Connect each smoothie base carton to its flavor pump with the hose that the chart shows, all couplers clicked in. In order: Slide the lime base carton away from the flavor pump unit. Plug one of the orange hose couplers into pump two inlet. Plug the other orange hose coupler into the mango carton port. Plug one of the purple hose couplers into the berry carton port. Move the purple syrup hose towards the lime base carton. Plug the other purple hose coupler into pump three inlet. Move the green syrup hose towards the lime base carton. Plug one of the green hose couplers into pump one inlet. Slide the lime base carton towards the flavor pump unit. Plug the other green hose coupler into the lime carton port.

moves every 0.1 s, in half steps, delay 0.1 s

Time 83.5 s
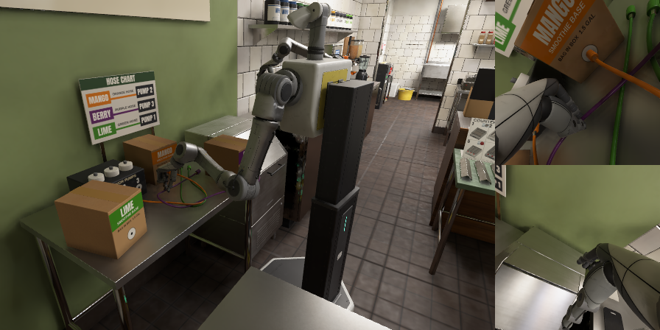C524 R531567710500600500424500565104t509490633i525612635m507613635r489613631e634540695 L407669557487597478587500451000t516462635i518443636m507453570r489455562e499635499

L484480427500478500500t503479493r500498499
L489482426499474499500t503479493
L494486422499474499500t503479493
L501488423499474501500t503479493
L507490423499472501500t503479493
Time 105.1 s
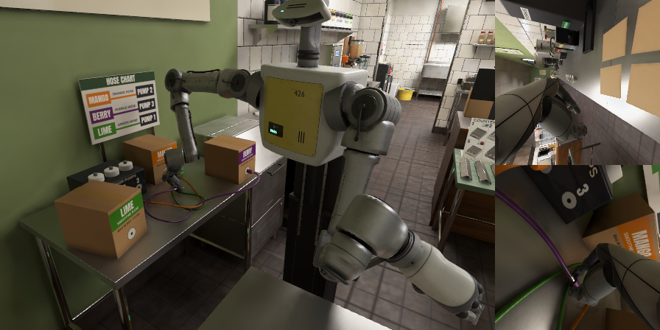C524 R421669562534591526424510564005t516535634i518565636m507547570r489544562e428549584 L595608345560571537447501585013t515470634i517428635m507453580r489457571e562632404

R493438481507472501500t503530488
R487444470510458501500t503530488r500502499
R485460465513450503500t503530488
R482474463512444505500t503530488e491508489
R482486463512442505500t503530488
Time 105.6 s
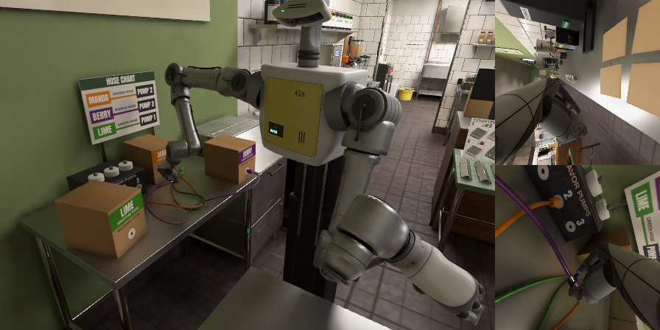C524 R417657556521588542407505537006t516535634i518565636m507548568r489547560e429544584 L595608345560571537447501585013t515470634i517428635m507453580r489457571e562632404

R481494464512442508500t503530488
R481500470510444509500t503530488
R477502474508444509500t503530488
R473500476505444510500t503530488
R470498479503442511500t503530488
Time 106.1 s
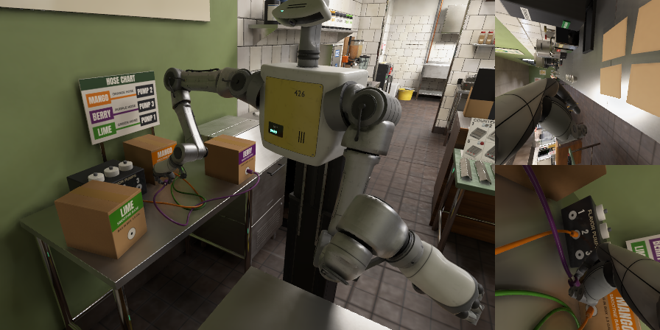C524 R409656548491584553401497487006t516535634i518565636m507548568r489547560e428548583 L595608345560571537447501585013t515470634i517428635m507453580r489457571e562632405

R468498482502442510500t503530488
R466498484501444511500t503530488
R465498485499444513500t503530488e506482508
R465500488498442511500t503530488e505478507
R467502489498444509500t503530488
